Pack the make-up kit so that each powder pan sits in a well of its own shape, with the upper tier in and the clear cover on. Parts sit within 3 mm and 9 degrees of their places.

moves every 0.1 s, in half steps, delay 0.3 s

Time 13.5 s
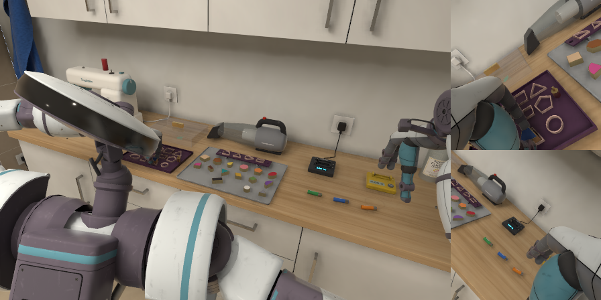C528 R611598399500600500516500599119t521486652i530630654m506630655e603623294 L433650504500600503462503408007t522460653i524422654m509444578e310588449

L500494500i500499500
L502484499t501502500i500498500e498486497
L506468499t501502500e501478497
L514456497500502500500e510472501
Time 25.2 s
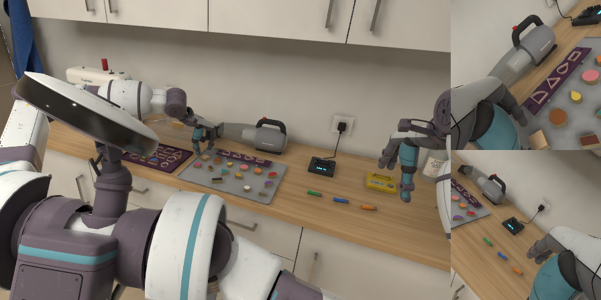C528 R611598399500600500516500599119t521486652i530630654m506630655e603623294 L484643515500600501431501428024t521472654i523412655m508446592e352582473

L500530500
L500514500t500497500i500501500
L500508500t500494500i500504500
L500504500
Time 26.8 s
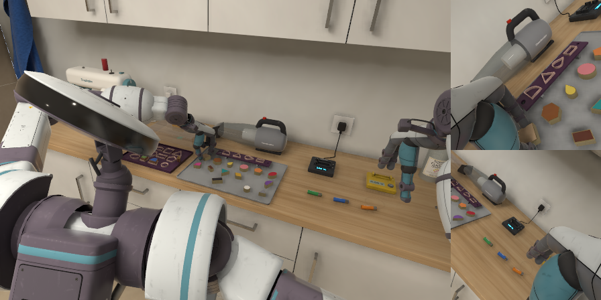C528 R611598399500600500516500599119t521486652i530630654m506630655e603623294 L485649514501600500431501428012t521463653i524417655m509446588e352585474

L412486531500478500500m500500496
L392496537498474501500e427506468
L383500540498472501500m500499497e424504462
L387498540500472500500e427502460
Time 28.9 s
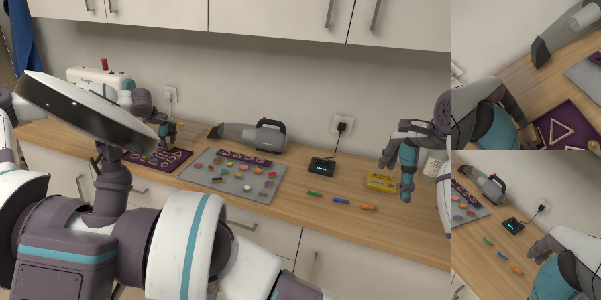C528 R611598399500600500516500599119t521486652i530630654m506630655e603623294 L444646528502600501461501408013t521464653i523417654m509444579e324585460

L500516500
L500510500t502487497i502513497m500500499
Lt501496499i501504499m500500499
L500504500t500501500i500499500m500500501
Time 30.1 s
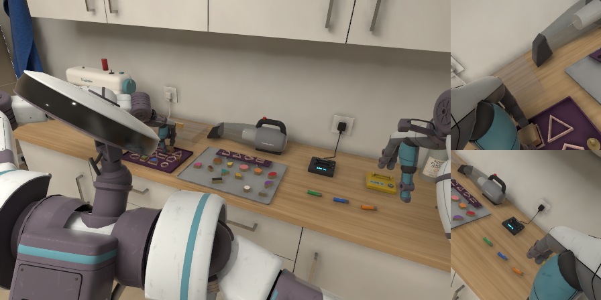C528 R611598399500600500516500599119t521486652i530630654m506630655e603623294 L443649528503600501463502407016t521466653i523415655m509444580e324587460

L563492481501550502500i500499500m500500507
L576498476501560502500m500501504e534510524
L584502474501568502500i500501500m500500503e542514529
L587498472500570500500e548516533
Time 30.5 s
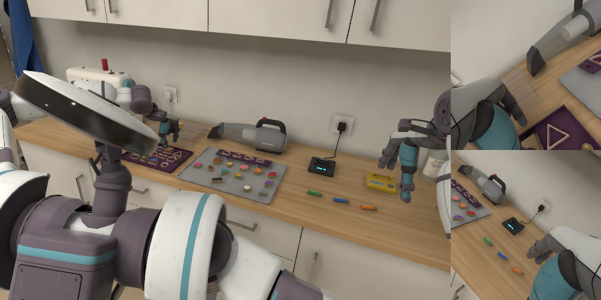C528 R611598399500600500516500599119t521486652i530630654m506630655e603623294 L448642526503600502451503413024t521472653i522410655m509445587e325584460

L589498471500572500500e558526538
L589500471500572500500e570530543
L588502474500570500500e580538545
L588502474498570501500e589542544
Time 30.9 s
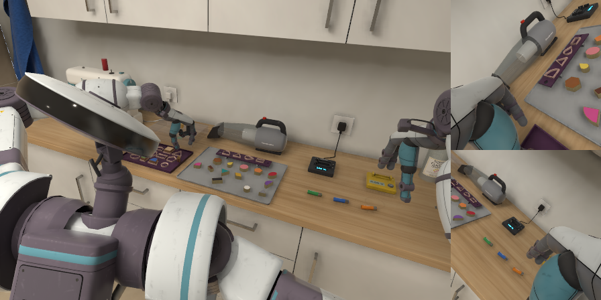C528 R611598399500600500516500599119t521486652i530630654m506630655e603623294 L464641521501600501418502443025t521473653i522410655m509446592e334586466

L587502472498570501500e600540543
L584500474498566501500e604538538
L571500476500558500500e597530530
L558500481500546500500e583522522
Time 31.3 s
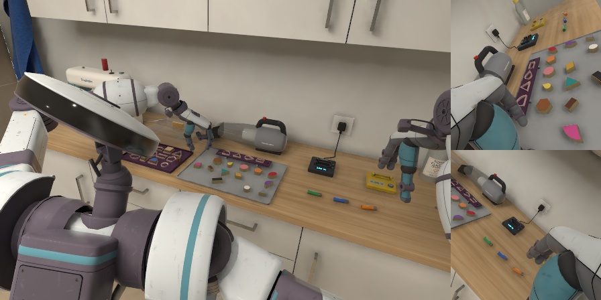C528 R611598399500600500516500599119t521486652i530630654m506630655e603623294 L480641516501600502402501482025t521473653i522410655m509446592e349593474

L539502487500530500500e558514513
L521508493498518501500e533510507
L508508498
L503508501
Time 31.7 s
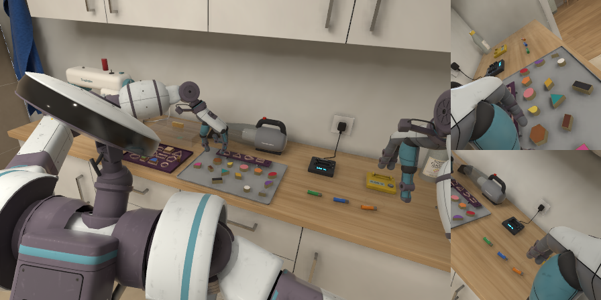C528 R611598399500600500516500599119t521486652i530630654m506630655e603623294 L497641510501600501404501529025t521473653i522410655m509446592e368599480

L500508500
hold
hold
hold
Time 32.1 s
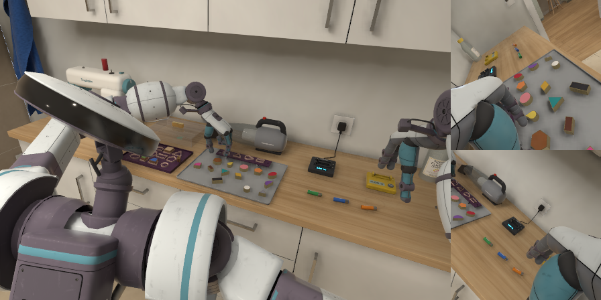C528 R611598399500600500516500599119t521486652i530630654m506630655e603623294 L500643509501600500407501537025t521473653i522410655m509446592e373601481

L497506495
L496514489
L495526491
L497534495
L499530498
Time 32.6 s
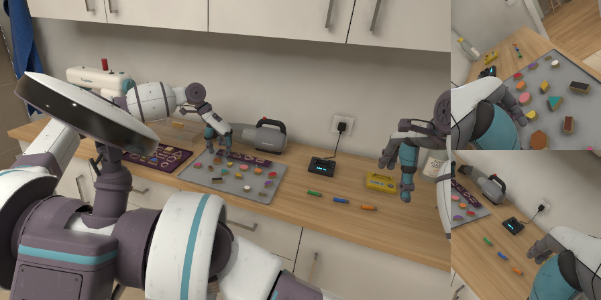C528 R611598399500600500516500599119t521486652i530630654m506630655e603623294 L500643509501600500407501537025t521473653i522410655m509446592e373601481

L500520500t500499500i500502500
Lt500495500i500505500
L500504500
Lt500496500i500505500
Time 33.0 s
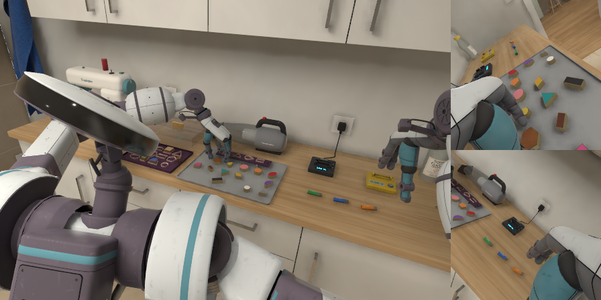C528 R611598399500600500516500599119t521486652i530630654m506630655e603623294 L499649508500600500407500537025t521473653i522410655m509446592e371605481

Lt500496500i500505500
Li501505500
Lt500499500i500503500
Lt501492498i501509498m500500498
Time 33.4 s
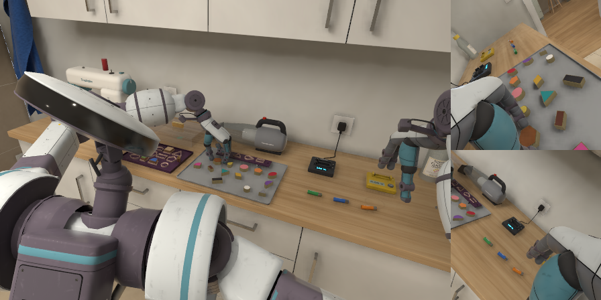C528 R611598399500600500516500599119t521486652i530630654m506630655e603623294 L499651508501600500407501537018t521469653i522415655m509446592e371605481

L500500500t501485496i502515496m500501496
L500492500t502483496i503517495
L500482500t502482496i503518495m500500496e496486497
L496464500m500500496e496476497
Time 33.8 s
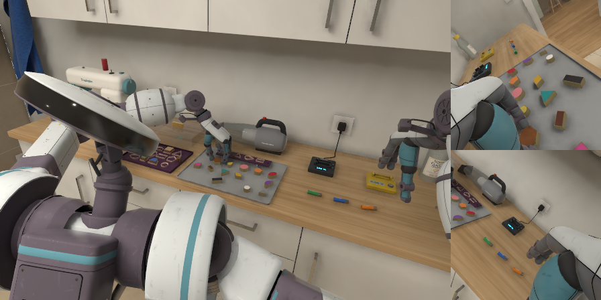C528 R611598399500600500516500599119t521486652i530630654m506630655e603623294 L499650508501600500407501537016t521468653i523417655m509446592e371605481

L488454502500498500500m500500496e488470495
L463460507500492500500m500500496
L436474513500486500500
L402488518500482500500m500500496e409496477
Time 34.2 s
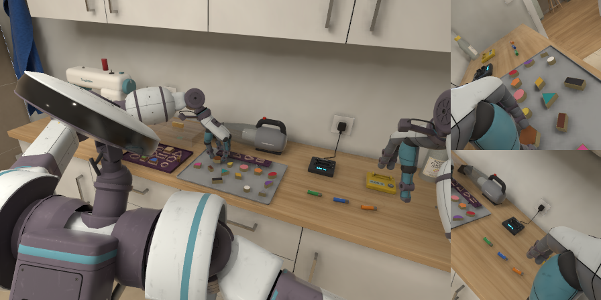C528 R611598399500600500516500599119t521486652i530630654m506630655e603623294 L499647508501600500407501537014t521467653i523418655m509446587e371603481

L382494522497478499500e393496468
L371498524497476499500e380498457
L371500524500474500500m500499498e384504453
L370500522500474500500e391502449
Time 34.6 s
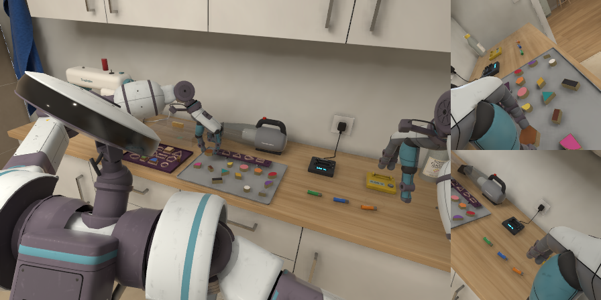C528 R611598399500600500516500599119t521486652i530630654m506630655e603623294 L487641510501600501404500529014t521466653i523418655m509446583e360600479

L370500525498474501500e395504444
L371500524498476501500e403502442
L376502524499476503500e412500441
L393500521501480502500e427502447
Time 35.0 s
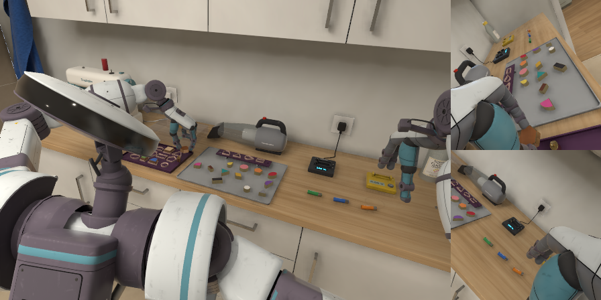C528 R611598399500600500516500599119t521486652i530630654m506630655e603623294 L464641515501600500401501513014t521466653i523418655m509445580e336600469

L413500517500484500500e443504456
L444508511498490501500
L467518507498492501500
L486524503
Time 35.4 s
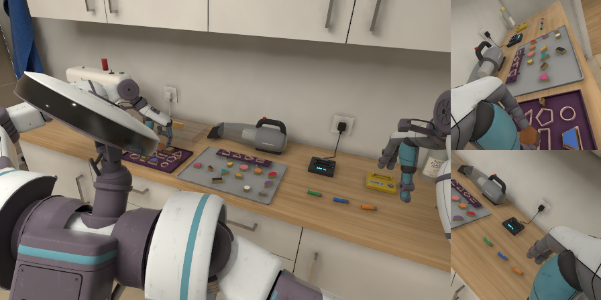C528 R611598399500600500516500599119t521486652i530630654m506630655e603623294 L436641520501600500400501495015t521467653i523418655m509445579e318600458

L496522500501500502500
L500514500
L503508501
hold
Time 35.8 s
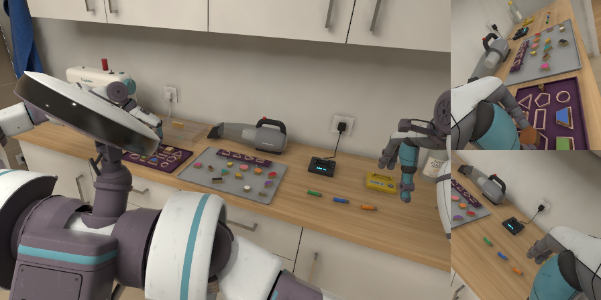C528 R611598399500600500516500599119t521486652i530630654m506630655e603623294 L428644522501600500401501489015t521467653i523418655m509445579e312602453

L500502500
hold
hold
hold
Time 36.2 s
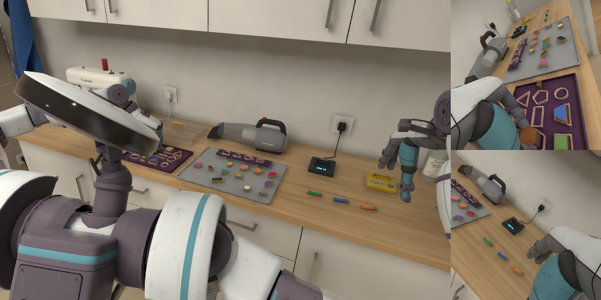C528 R611598399500600500516500599119t521486652i530630654m506630655e603623294 L428646522501600500401501489015t521467653i523418655m509445579e313603454

L500500500501496502500
L500500500502494503500
L500500500502494503500
L502502499
L500510500
L500518500
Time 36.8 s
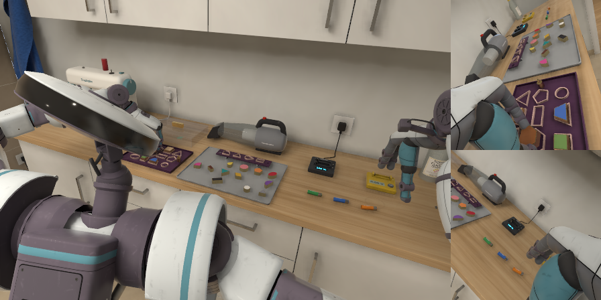C528 R611598399500600500516500599119t521486652i530630654m506630655e603623294 L427646522499600501401500487015t521467653i523418655m509445579e312603453

L500518500
L500510500t502487497i501513497m500499499
L500504500t501495499i501504499m500499500
L500502500t500501500i501500500m500501500
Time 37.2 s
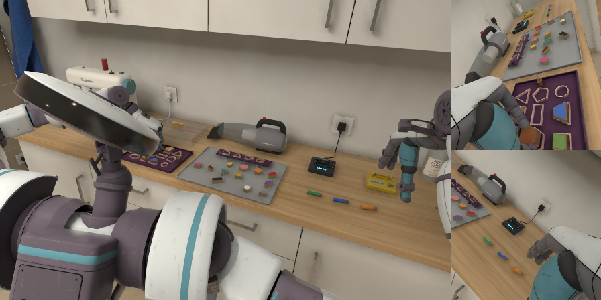C528 R611598399500600500516500599119t521486652i530630654m506630655e603623294 L428647522499600501401499486015t521467653i523418655m509445579e312603453

Li501500500m500501501
Lt500501500i500500499
L500494500t500501500i499499500
L502484499t500503500i499497500
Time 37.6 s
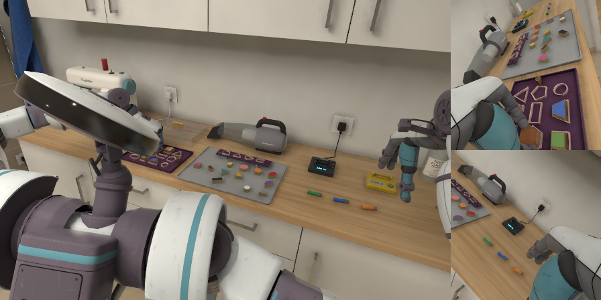C528 R611598399500600500516500599119t521486652i530630654m506630655e603623294 L428649522499600501401499486016t522467653i523417655m509444579e312604453

L505468497t500505500i499495500m500500504e503482501
L512458493t500499500i500501500m500500507e506476503
L533464486t500497500m500501509e516480512
L560480476m500500507e529486523
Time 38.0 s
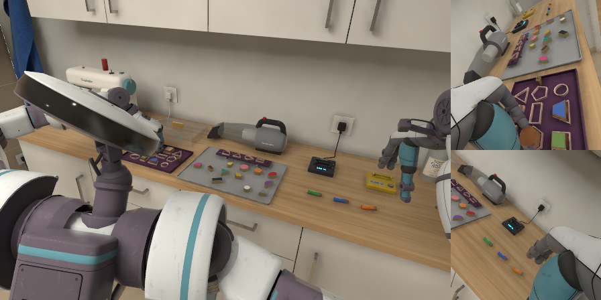C528 R611598399500600500516500599119t521486652i530630654m506630655e603623294 L428648522499600501401499486019t521469653i523415655m509445580e312604453

L590494464m500500506e541488532
L609498457499500498500m500500503e550480536
L620498449m499500503
L622498448
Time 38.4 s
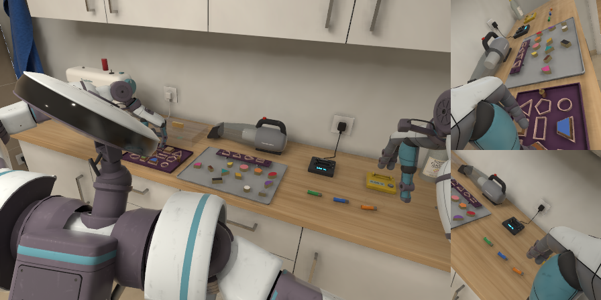C528 R611598399500600500516500599119t521486652i530630654m506630655e603623294 L434642519499600501401499486018t521469653i523416655m509446589e315600456

L622502448e576484545
L621502450e578476541
L623500450e584474540
L624498447501500497500e590480539
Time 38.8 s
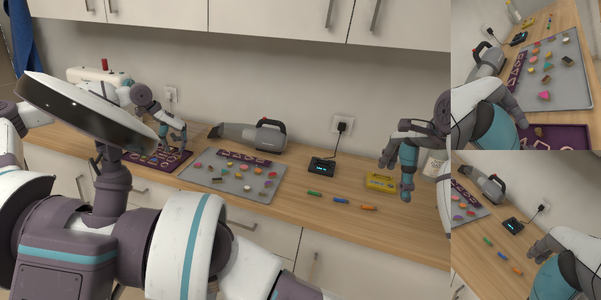C528 R611598399500600500516500599119t521486652i530630654m506630655e603623294 L457641509499600501401499486017t521468653i523416655m508446592e328596464

L622500448e596480536
L620500449e598480532
L619500450e601480528
L615502452499498498500e601486524
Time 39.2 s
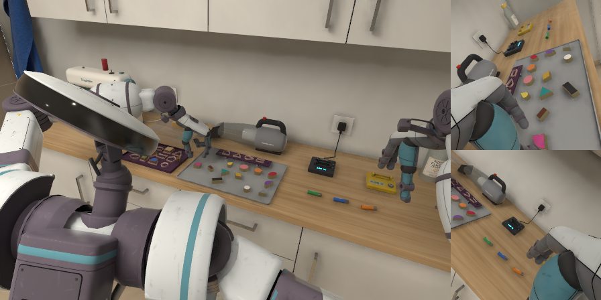C528 R611598399500600500516500599119t521486652i530630654m506630655e603623294 L482641499499600500401499486017t521468653i523416655m508446593e345591472

L603498459e589482516
L582502466501500497500e575488511
L554502477
L530508488
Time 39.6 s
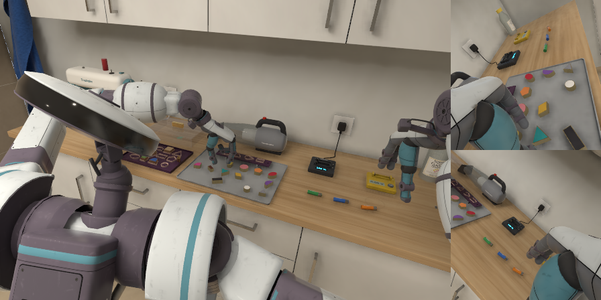C528 R611598399500600500516500599119t521486652i530630654m506630655e603623294 L506641488499600500401499485017t521468653i523416655m508446593e366587478

L512508498
L503510498
L500508500
hold
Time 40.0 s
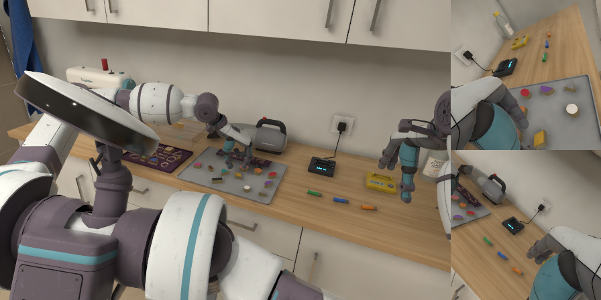C528 R611598399500600500516500599119t521486652i530630654m506630655e603623294 L519642483500600500401500485017t521468653i523416655m508446593e378586480

hold
hold
hold
L500506496
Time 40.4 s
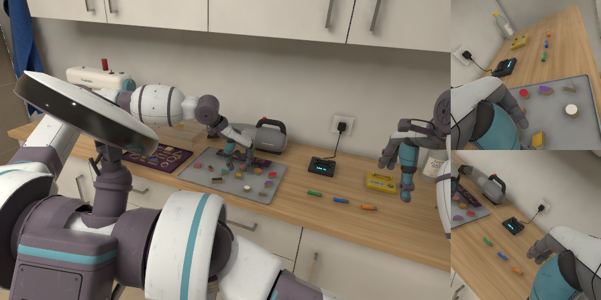C528 R611598399500600500516500599119t521486652i530630654m506630655e603623294 L519644483501600500401501485017t521468653i523416655m508446593e378587480

L501514490
L501526490
L502534495
L499530498e501508502
L500518500t500498500i500502500
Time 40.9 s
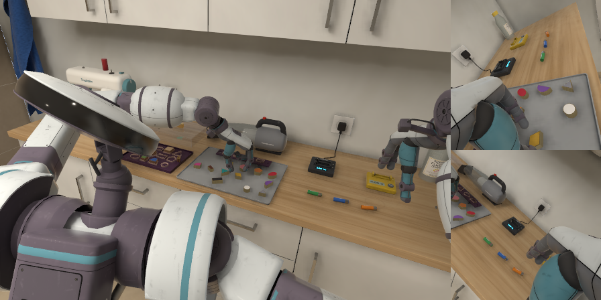C528 R611598399500600500516500599119t521486652i530630654m506630655e603623294 L519645482501600500401501485017t521468653i523416655m508446593e378587480

L500506500t500495500i500505500
L500502500t500495500i500506500
Lt500495500i500506500
L500502500t500496500i501506500
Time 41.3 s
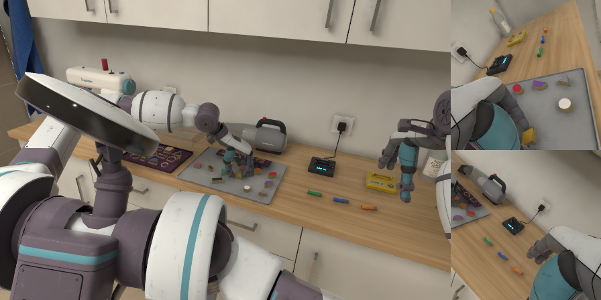C528 R611598399500600500516500599119t521486652i530630654m506630655e603623294 L519650481501600500401501485016t521467653i523417655m508446593e378589481

Lt500496500i501506500
Lt500497499i501504499
Lt501490497i502510496m500500497
L500500500t501484495i502516494m501501496
L500492500t501482494i502517494
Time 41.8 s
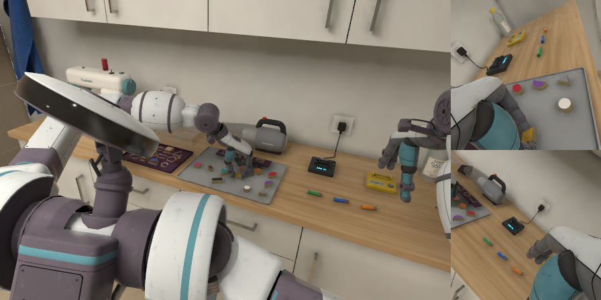C528 R611598399500600500516500599119t521486652i530630654m506630655e603623294 L519651481501600500401501485008t522463654i524423656m508446593e378589481

L500482500500498500500t502483495m500500496
L496466500m500500496
L489454504m500500496
L465456515500496500500m500500496e467478491
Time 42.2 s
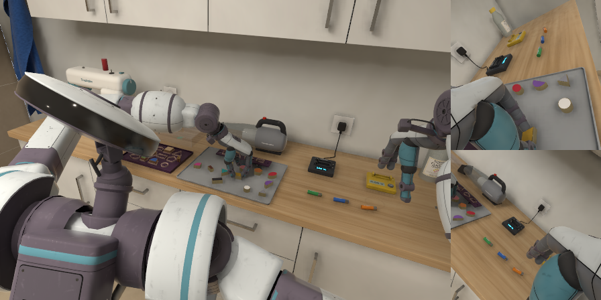C528 R611598399500600500516500599119t521486652i530630654m506630655e603623294 L519650481501600500401501485005t521461653i524424655m509447589e379589481

L439472527498492501500e440484488
L410486539500488500500m500500496e417492482
L391496547500486500500e398502477
L381498553500484500500m500499497e390510472
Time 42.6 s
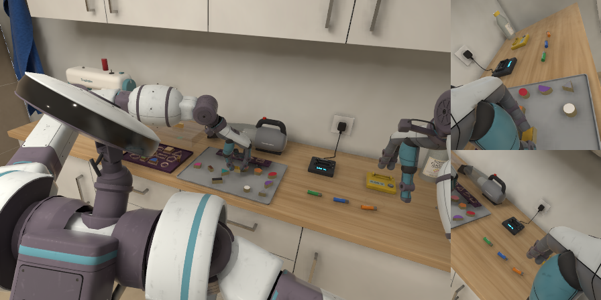C528 R611598399500600500516500599119t521486652i530630654m506630655e603623294 L517643482501600500401501484006t521461653i524424654m509446585e375586480

L379500554498484501500e392510467
L378500552498484501500e399510463
L380500551498484501500m500499498e401512459
L380498551500484500500e403510453
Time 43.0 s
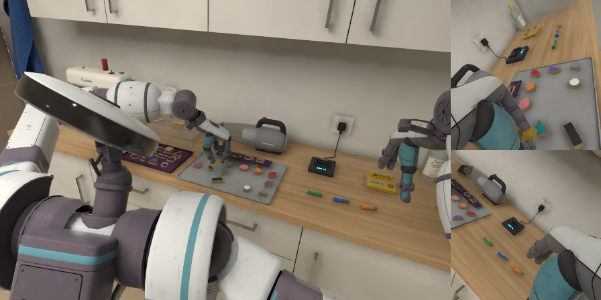C528 R611598399500600500516500599119t521486652i530630654m506630655e603623294 L496641492501600500403501474006t521461653i524424654m509446581e356586475

L378500552501482502500
L378500552501482502500
L379500554498484501500e422518450
L379500554498484501500e428512449
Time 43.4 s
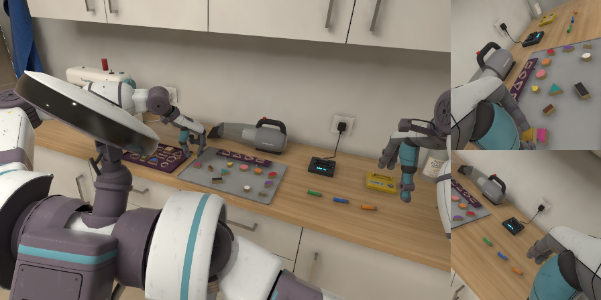C528 R611598399500600500516500599119t521486652i530630654m506630655e603623294 L472641502501600500407501464006t521461653i524424654m509444579e335588467

L379500554501484502500e431510447
L381498550501484502500e436510447
L385500548501484502500
L401500544498486501500
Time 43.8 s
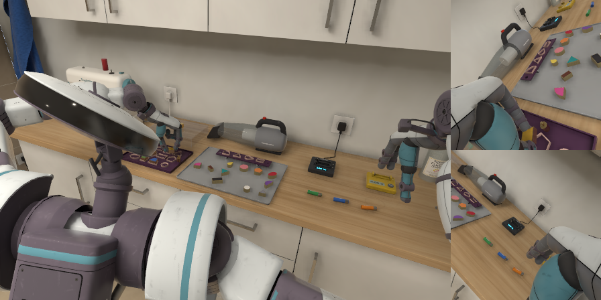C528 R611598399500600500516500599119t521486652i530630654m506630655e603623294 L447641513501600500412501453007t521461653i524424654m509444578e318592456

L420502538500488500500
L447510525
L468518513501496502500
L487524505e494504497
